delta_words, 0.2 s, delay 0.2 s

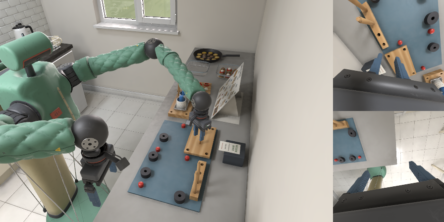R -197 589 426, 0 100 0, -21 0 -98, 110. L 139 796 852, 0 100 0, -54 0 84, 35. Base. Camera 1900, -2 60 80, 100 3 0

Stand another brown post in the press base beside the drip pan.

R left 1 L left 6 down 2 near 101 tipaway 0 B500500500
